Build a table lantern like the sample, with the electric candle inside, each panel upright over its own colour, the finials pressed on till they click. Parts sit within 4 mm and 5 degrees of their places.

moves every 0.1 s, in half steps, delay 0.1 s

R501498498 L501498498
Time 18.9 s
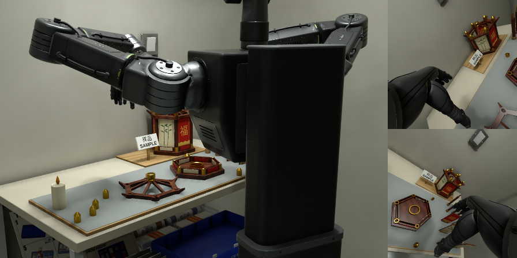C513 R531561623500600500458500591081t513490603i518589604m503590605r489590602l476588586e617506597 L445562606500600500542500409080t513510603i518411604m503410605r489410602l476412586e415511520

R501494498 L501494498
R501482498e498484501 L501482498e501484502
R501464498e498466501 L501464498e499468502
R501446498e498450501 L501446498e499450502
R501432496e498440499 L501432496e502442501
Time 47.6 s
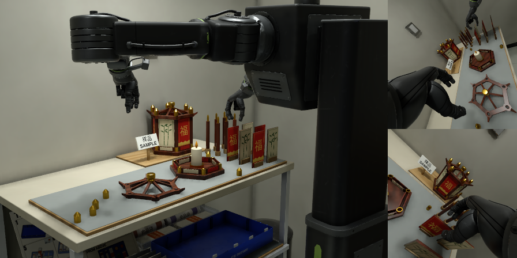C513 R537585665500600500430500571034t513516605i520563606m506562606r492534555l482533550e623510641 L452559573500600500491500400054t512494605i520428605m505427605r492466555l482467550e450509475

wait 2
R497516503t500505500i500494500m500494500
R492532508
R490546508t500505500
R492550506t500505499i499496499m500497499
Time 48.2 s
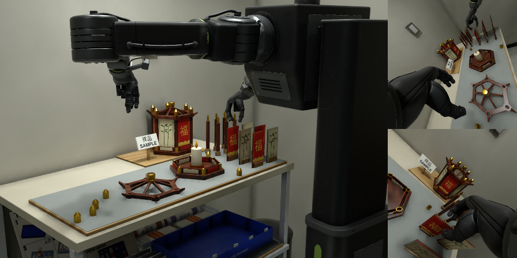C513 R536588666500600500430500571025t513520605i520558606m506557606r492534555l482533550e620512642 L452559573500600500491500400054t512494605i520428605m505427605r492466555l482467550e450509475

R497550503t500501500i500499500m500500499
R500546500
R502532499i500501500m500501500
hold
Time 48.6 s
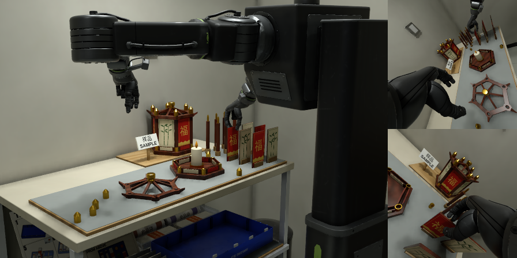C513 R535597667500600500430500571022t513522604i520556606m506557605r492534555l482533550e618517642 L452559573500600500491500400054t512494605i520428605m505427605r492466555l482467550e450509475

hold
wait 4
R500500500
hold
hold
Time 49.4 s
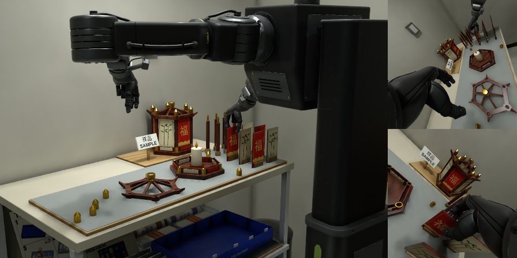C513 R535598667500600500430500571022t513522605i520556605m506557605r492534555l482533550e618517642 L452559573500600500491500400054t512494605i520428605m505427605r492466555l482467550e450509475

R501498498
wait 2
Rt500505500i499498500m499497500
Rt500506500i499496499m499495499
Rt500506500i499496499m499495498
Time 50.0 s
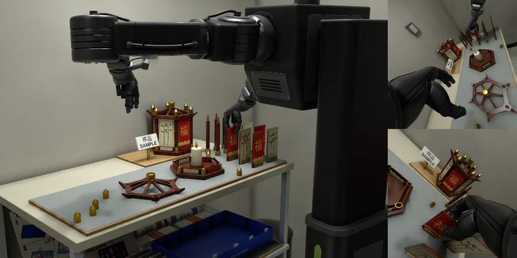C513 R535598667500600500430500571019t513524605i519555605m505555605r492534555l482533550e618517642 L452559573500600500491500400054t512494605i520428605m505427605r492466555l482467550e450509475

Rt501507499i499496499m499495498
Rt501508499i499496500m499496499
Rt501508498i500496499m499496499
Rt501508498i500496499m500496499
